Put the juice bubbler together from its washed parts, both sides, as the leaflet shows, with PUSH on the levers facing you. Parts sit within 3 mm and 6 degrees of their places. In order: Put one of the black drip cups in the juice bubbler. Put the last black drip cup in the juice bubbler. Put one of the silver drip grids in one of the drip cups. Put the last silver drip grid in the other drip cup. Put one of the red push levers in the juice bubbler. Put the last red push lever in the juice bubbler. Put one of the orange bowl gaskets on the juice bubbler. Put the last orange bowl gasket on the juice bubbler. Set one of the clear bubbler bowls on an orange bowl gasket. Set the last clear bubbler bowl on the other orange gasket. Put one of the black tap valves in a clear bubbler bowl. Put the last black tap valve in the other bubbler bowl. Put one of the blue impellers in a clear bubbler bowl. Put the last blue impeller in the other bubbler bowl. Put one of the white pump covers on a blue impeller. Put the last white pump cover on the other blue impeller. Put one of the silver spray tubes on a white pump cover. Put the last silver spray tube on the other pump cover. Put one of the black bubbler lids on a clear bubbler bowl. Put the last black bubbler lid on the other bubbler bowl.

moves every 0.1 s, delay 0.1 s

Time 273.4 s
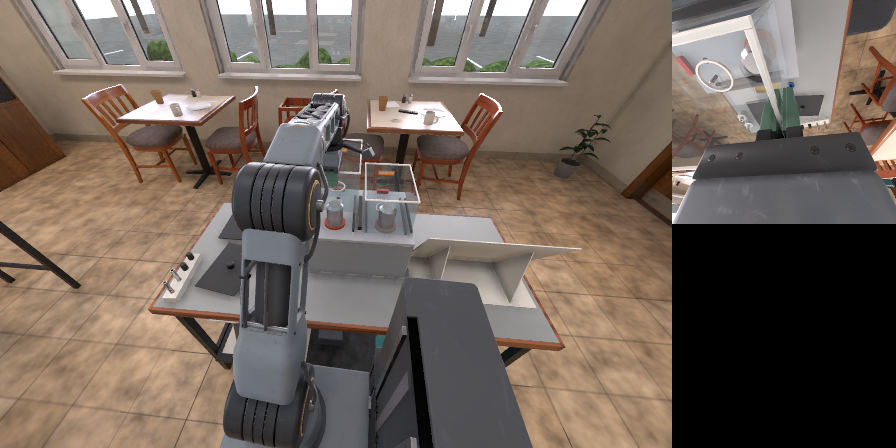C542 R497598399501600497491497400003e482549317 E417543

R501499501503500500500
hold
R500498500503500500500
hold
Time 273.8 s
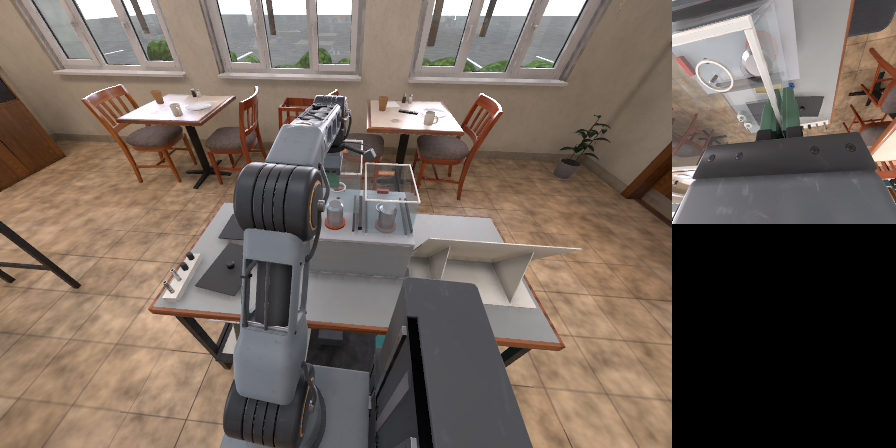C542 R497598399501600498491498400003e482548316 E417543

hold
R501500501503500501500
R501503501
R500510500
R499518500503500500500
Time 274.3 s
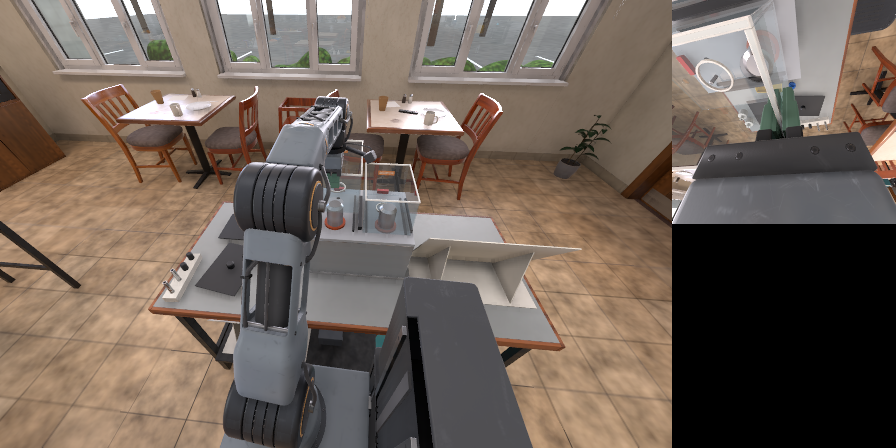C542 R497600399500600499491499400003e482548316 E417543

R500522500
R500523500
R500524500
R500523500
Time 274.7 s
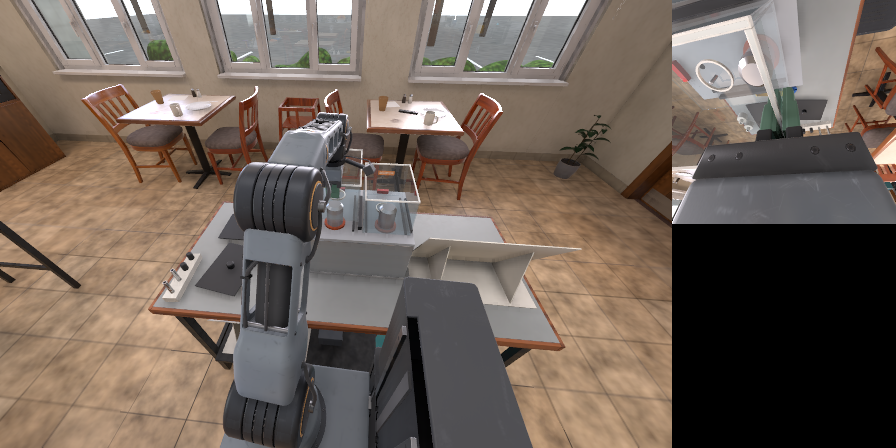C542 R497611399499600500491500400003e483548316 E417543

R500520500
R500517500
R500510500
hold
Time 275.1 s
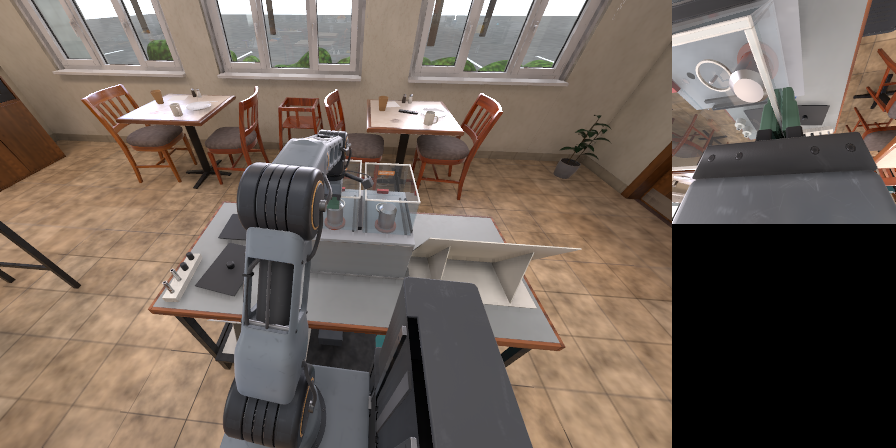C542 R497620399499600500491500400003e483549317 E417543

hold
hold
R500500501500500501512
hold
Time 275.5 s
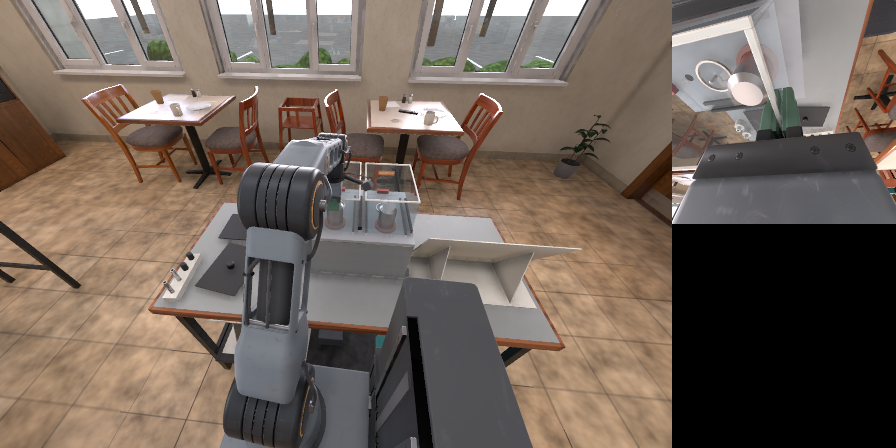C542 R497620399500600500491500400003e483550318 E417543

hold
hold
hold
hold
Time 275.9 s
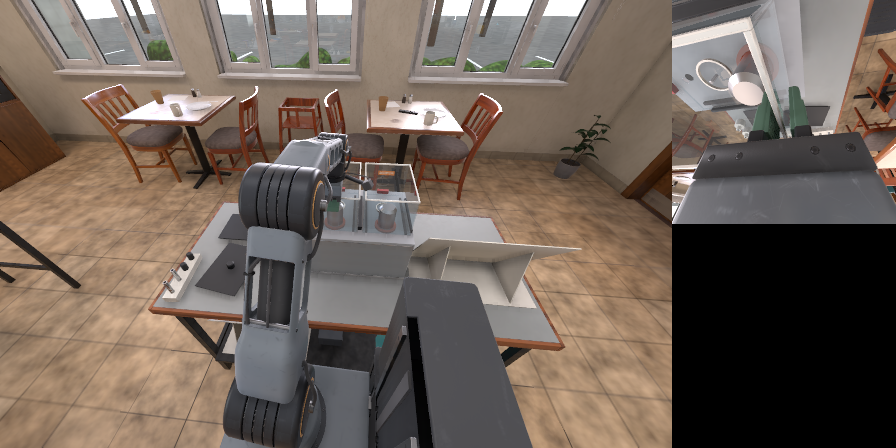C542 R497620399499600500491500400015e483550318 E417543

R500493500
R500479500
R500470499
R499471499
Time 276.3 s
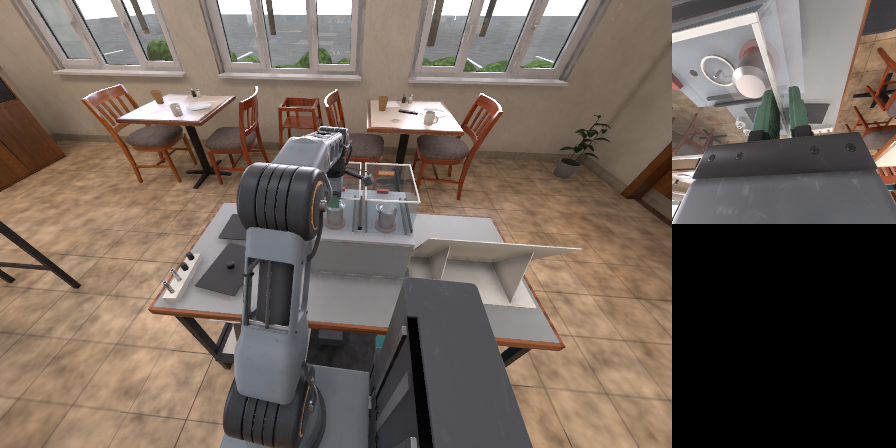C542 R497611399499600501491500400015e483549317 E417543

R491476500500501500521
R477482500499502500500
R460488500499503501500
R446492500500504502500
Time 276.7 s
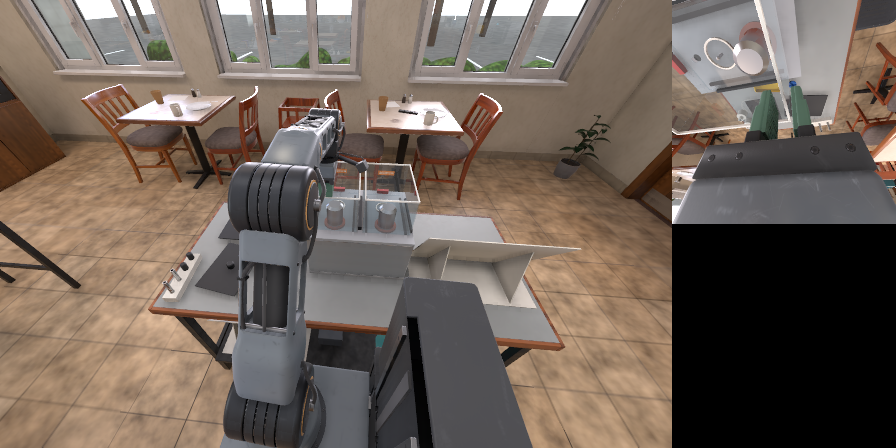C542 R488604399498600500488500401028e479547315 E417543

R438498499501504503500
R436506499501504503500
R437515500500504504500
R440522500500504504500
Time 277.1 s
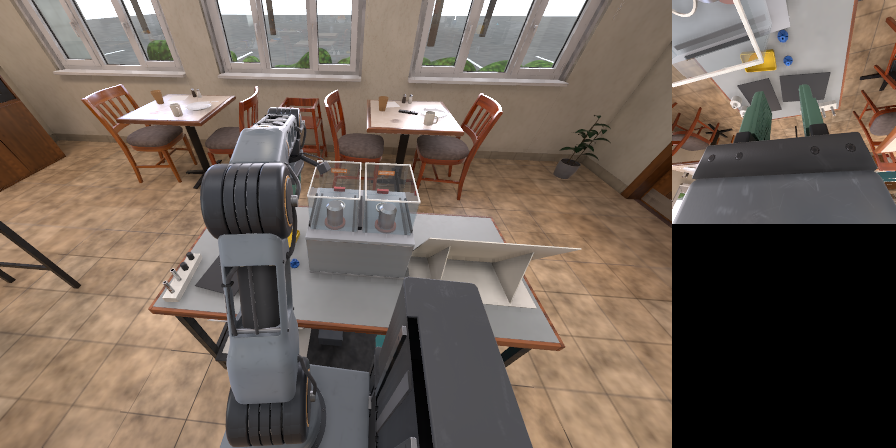C542 R458607399494600501481500402036e472547314 E417543

R442528500500504504500
R443531499501504504500
R444533499501504504500
R445534499501504505500
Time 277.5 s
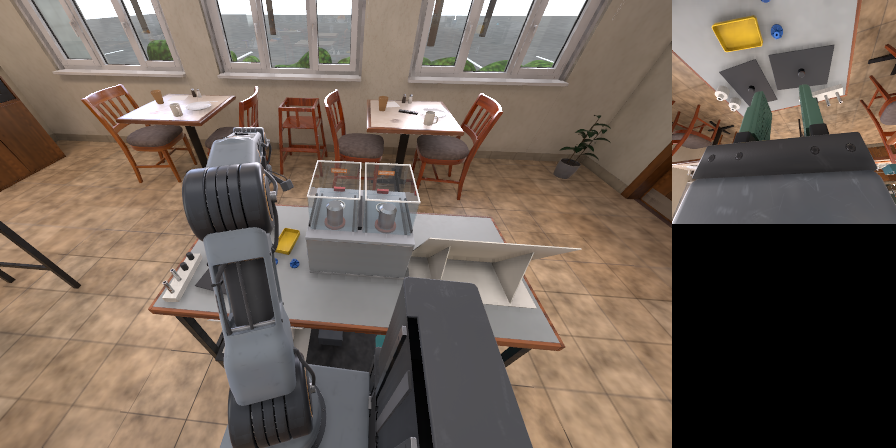C542 R433621398489599502475500403036e464550318 E417543

R445534499501504505500
R446534499501504504500
R446534498501504504500
R446535497502504505500
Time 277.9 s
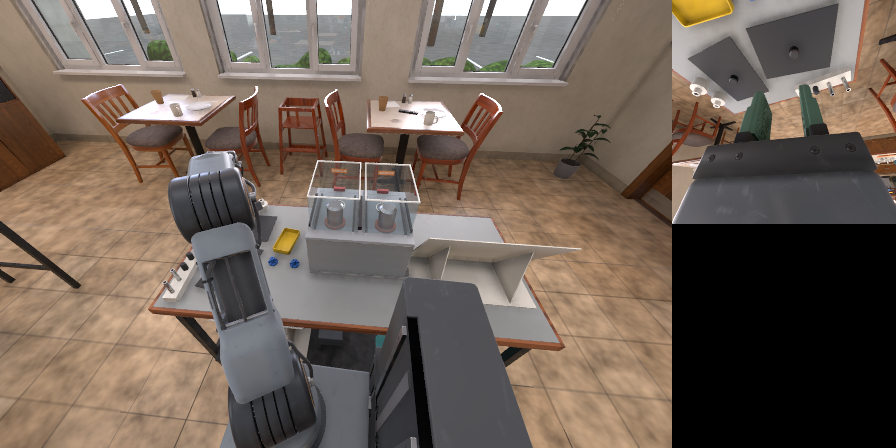C542 R413633398484599504470499405036e454556323 E417543

R446536497502504505500
R447536497502504505500
R447537497502505505500
R448537497502505505500
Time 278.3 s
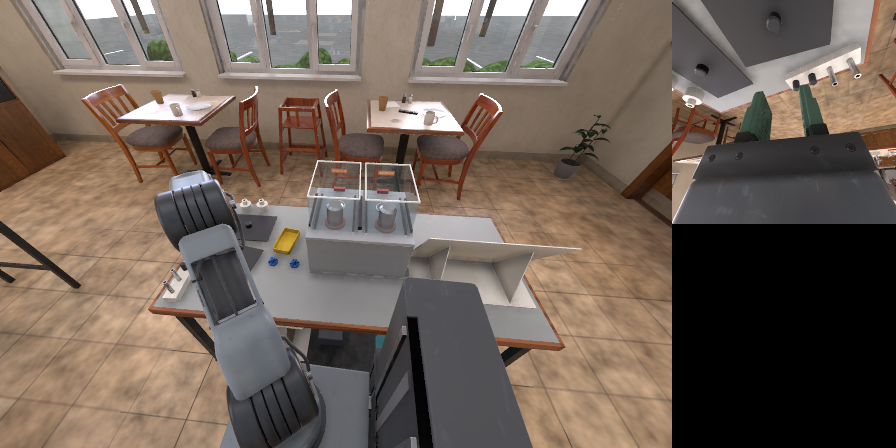C542 R389649396479597508464500407036e442566327 E417543

R448537496502504505500
R447538494502504506500
R451538494502504506500
R458538495502504505500
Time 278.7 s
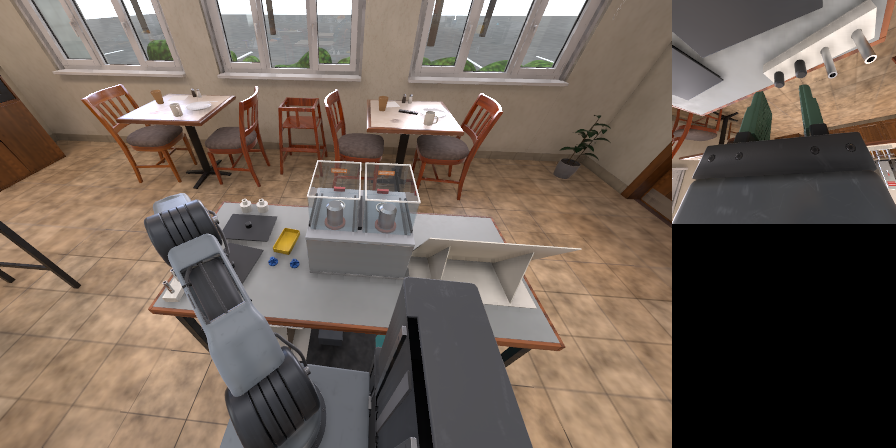C542 R365667393472595512458499409036e430580330 E417543

R471535496502503503500
R484530498
R494520500
R499509501501500501500
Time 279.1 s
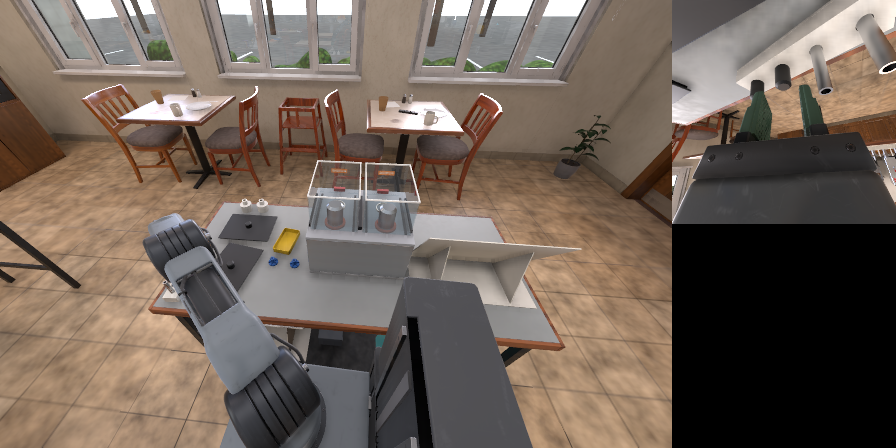C542 R359677392470595514456499410036e425590331 E417543

hold
hold
hold
hold
R501509500
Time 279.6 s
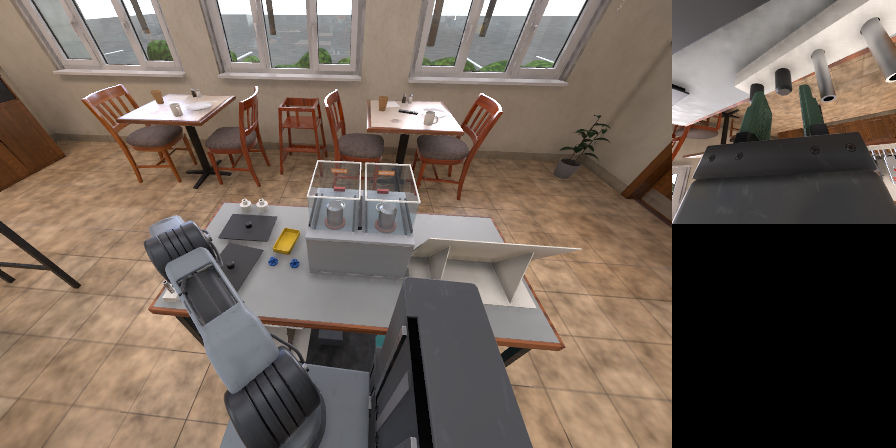C542 R359678392470594515456500410036e425590331 E417543

R501518500
R500520501499500500500
R500516500
R500509500
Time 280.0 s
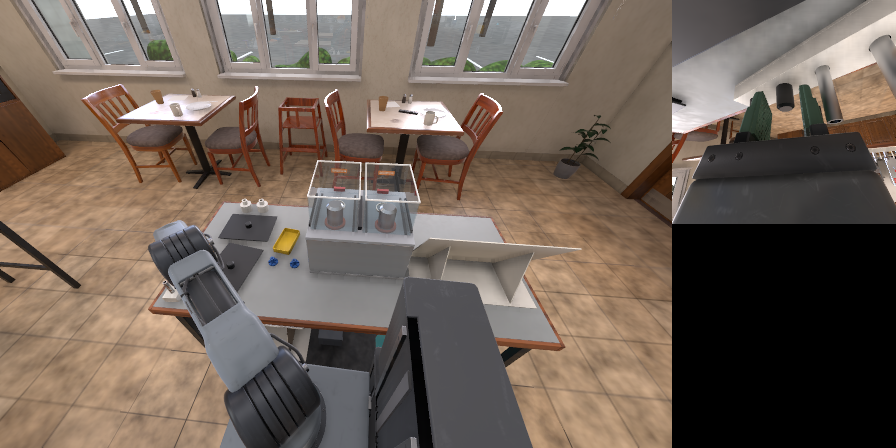C542 R359685393470594514456499410036e424595332 E417543

hold
hold
R500500500500500500464
hold
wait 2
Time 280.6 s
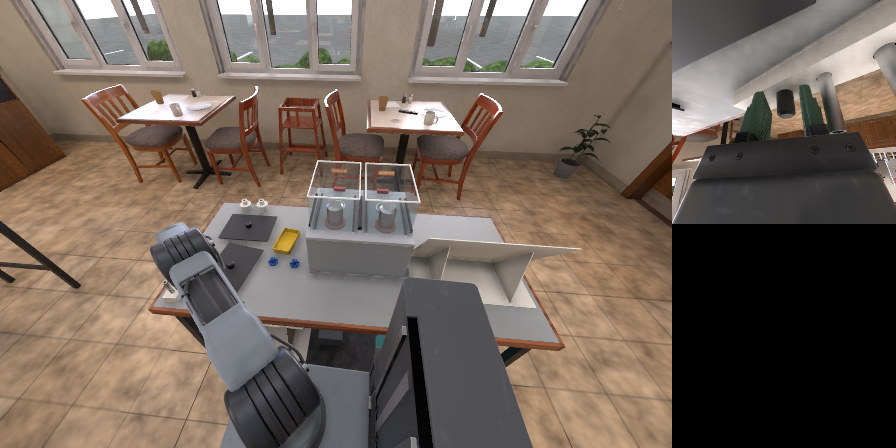C542 R359686393470594514456499410031e424596332 E417543

hold
hold
R500498500
R501490500
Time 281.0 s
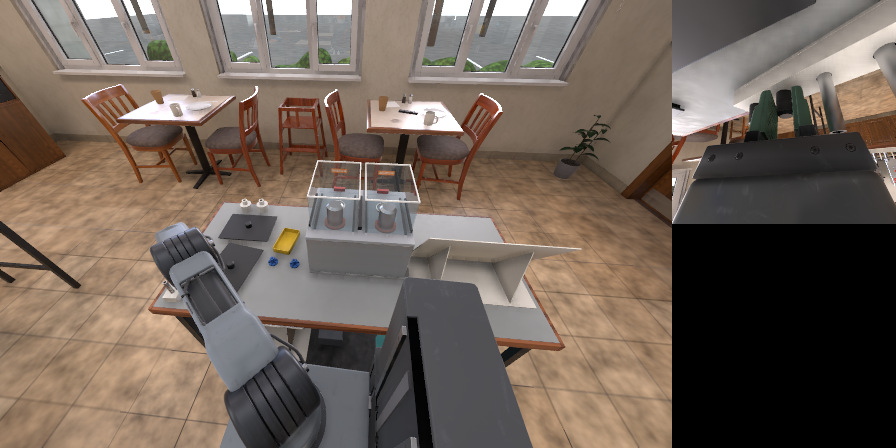C542 R359686393470594514456499410020e424596332 E417543

R501481500
R500479500
R500484500
R500491500
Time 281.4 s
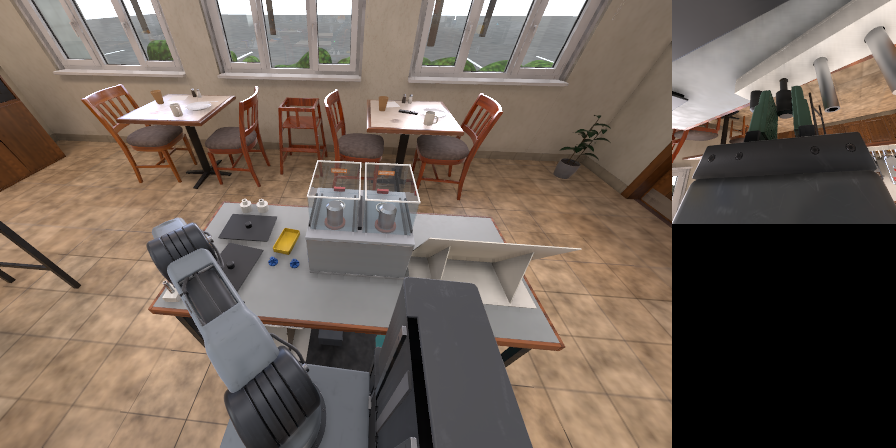C542 R359679393470594514456499410020e425591331 E417543

hold
hold
hold
R505486502500502500500
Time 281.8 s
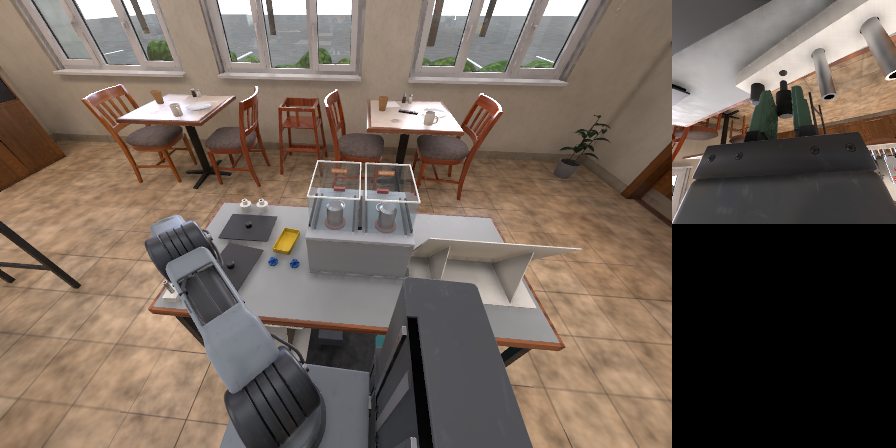C542 R359677393470594514456499410020e425590331 E417543

R512471505500503500500
R527462511500506499500
R540462516499510499500
R547462519499512499500
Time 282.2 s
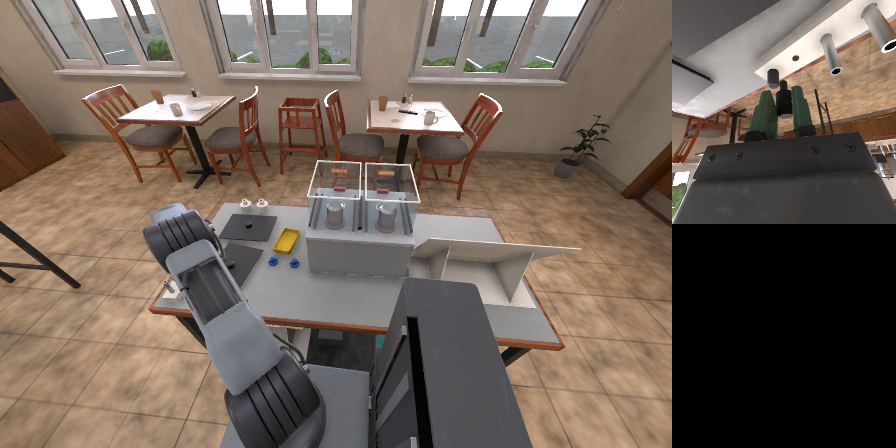C542 R370663397472594517448499415020e432578330 E417543

R549463519499512499500
R550464519499512499500
R550464519499513499500
R550464518500513499500
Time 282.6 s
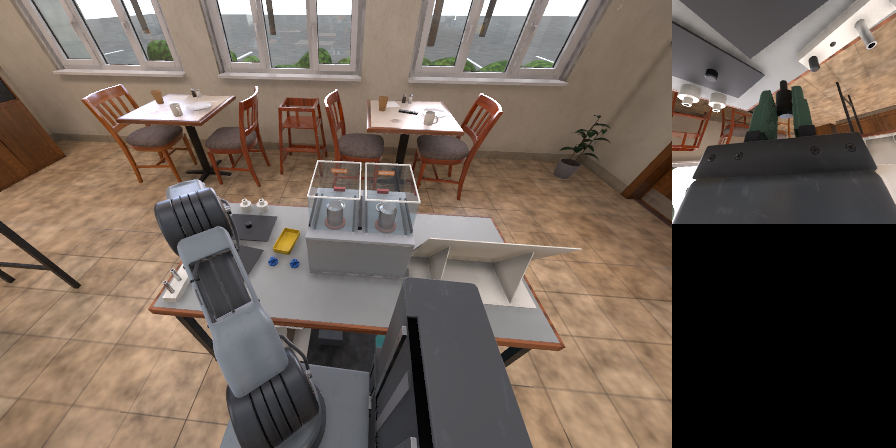C542 R394645406476595521431499428020e444566329 E417543

R550465517500513499500
R551465517500513499500
R551465517500513500500
R552465517500513500500
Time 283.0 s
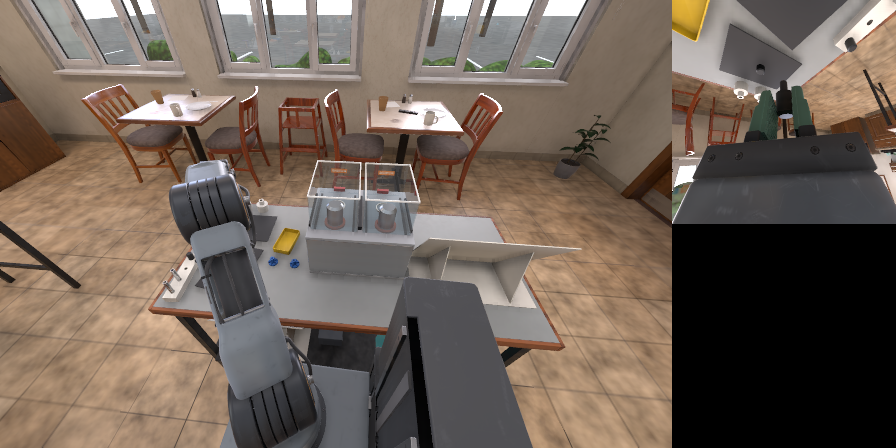C542 R413632413480595525420499440020e454559326 E417543

R552466516500513500500
R552467516501513500500
R552467515501513500500
R552466515501513501500
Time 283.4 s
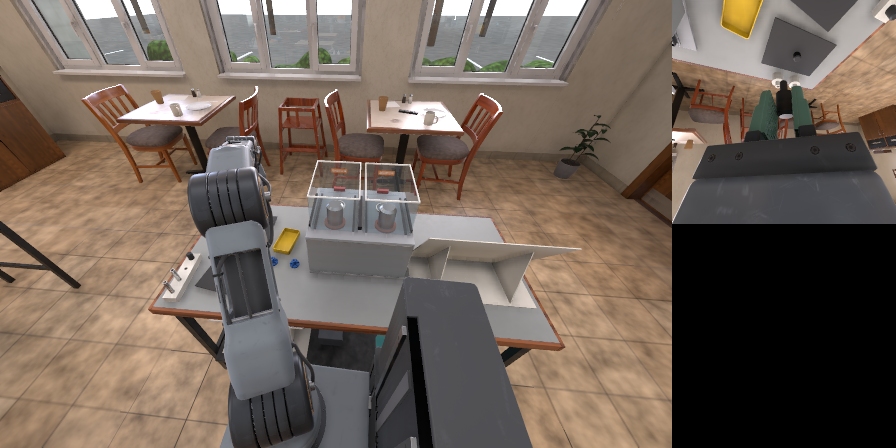C542 R435617419485595529410499457020e463554324 E417543

R552466514502513501500
R553465514502514500500
R553466513502514500500
R554470514502514500500
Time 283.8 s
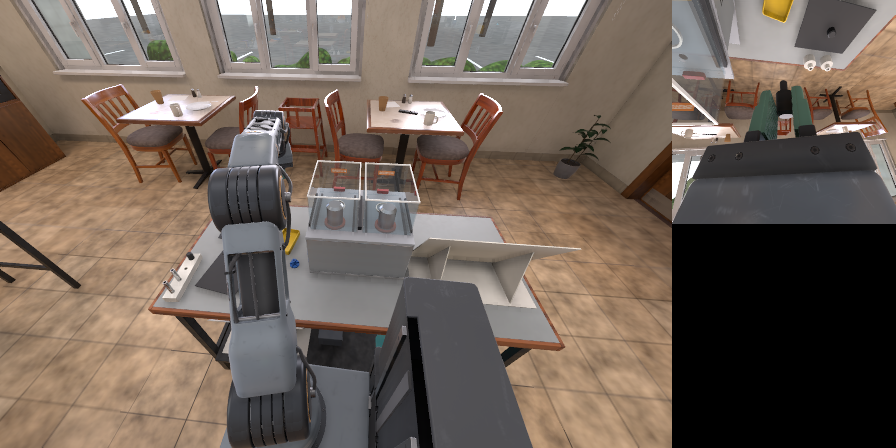C542 R458602425490594534403499476020e471553324 E417543

R556475514502514500500
R559487514502515500500
R562499514501516500500
R558517515500516500500
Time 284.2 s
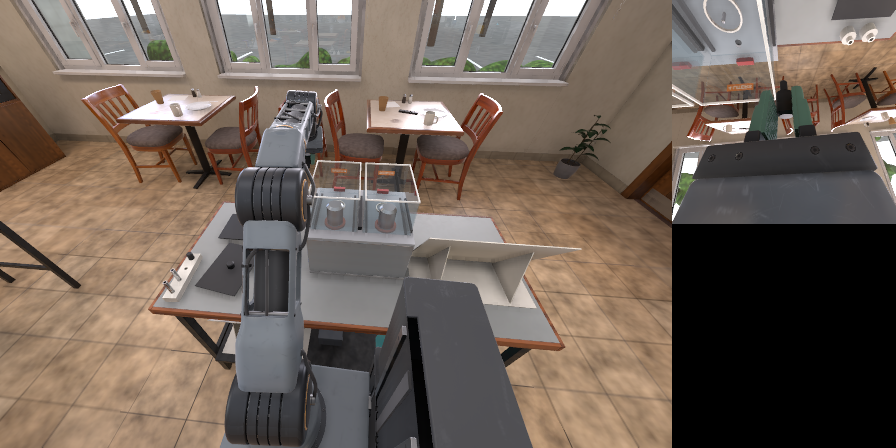C542 R484596432498593537400498499020e479557329 E417543

R551533517499516500500
R537546520498516500500
R523553522498516500500
R510555521498514500500
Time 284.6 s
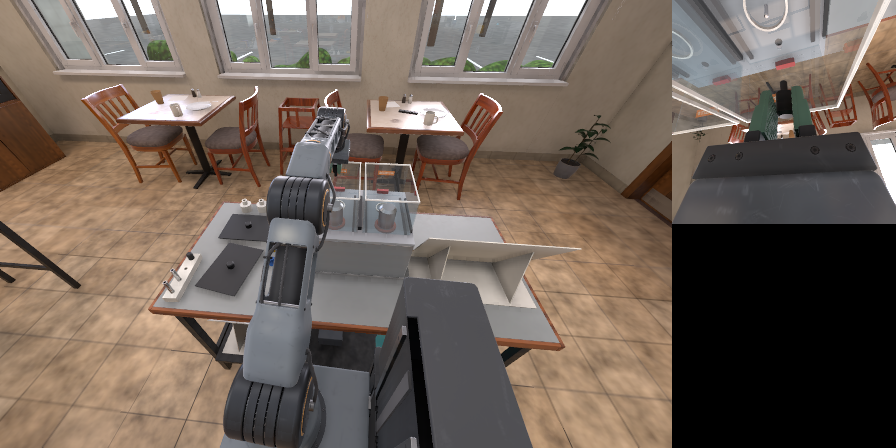C542 R501614440506594534403498523020e485570339 E417543

R501551518499511500500
R497540512499507500500
R497528506500504500500
R498514502
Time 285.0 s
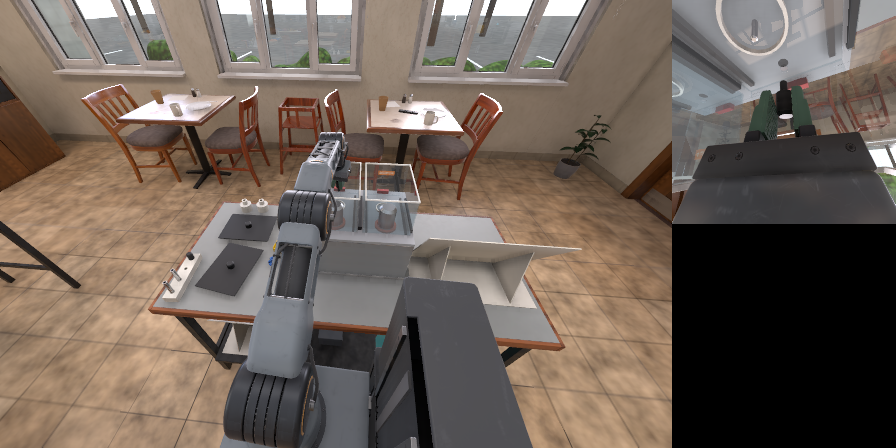C542 R502631445510594531406499534020e485580345 E417543

hold
hold
hold
R500501500
R500504500500500499500
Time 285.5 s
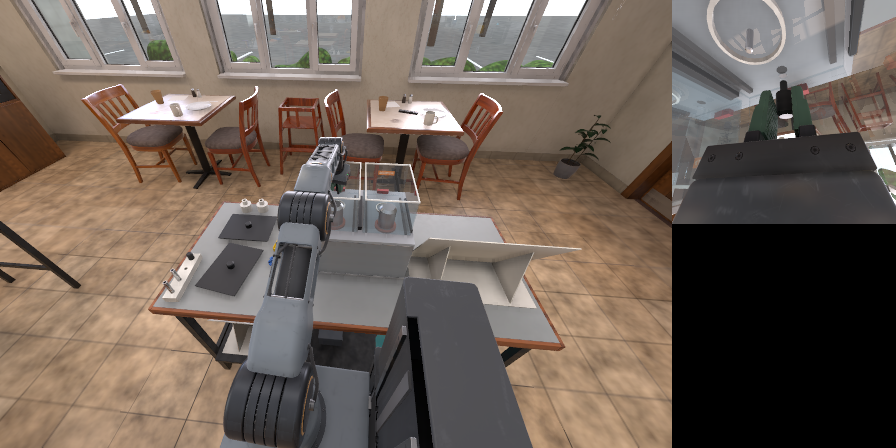C542 R501633445510594531406499535020e485580345 E417543

R500510500
R499514500
R500515500
R500512500
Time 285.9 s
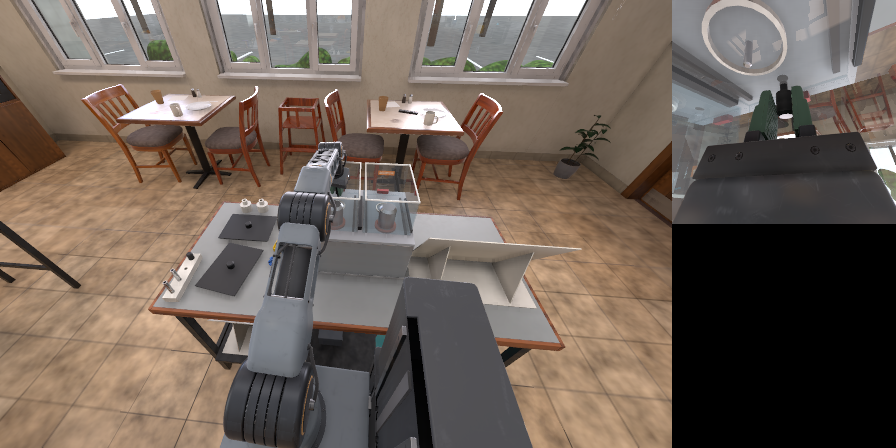C542 R501638445511594531406499535020e485581346 E417543

R500506500
R500502500
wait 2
R500500500499500500511
hold
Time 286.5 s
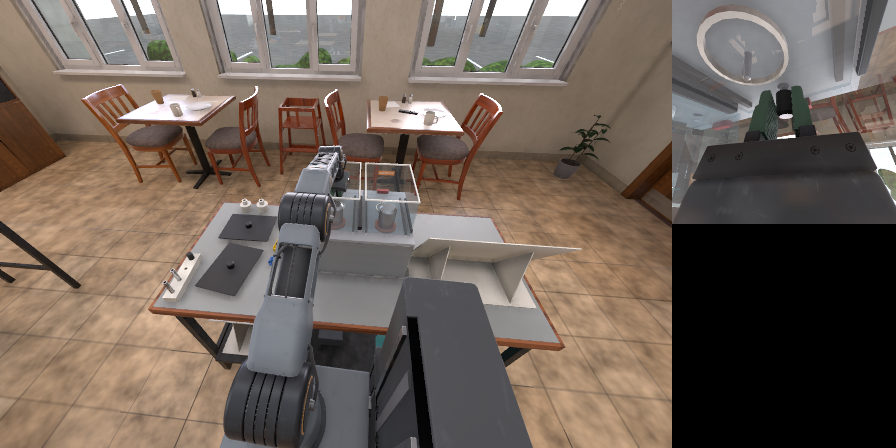C542 R501640445511594531406500535020e485582346 E417543

hold
hold
hold
R500500500
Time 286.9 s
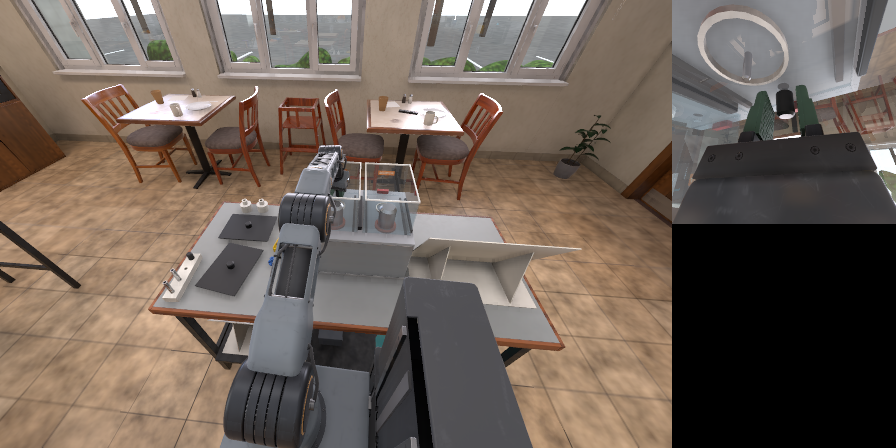C542 R501640445511595531406500535031e485582346 E417543

R500493500
R500479500
R501466498501499500507
R503458494501498500500
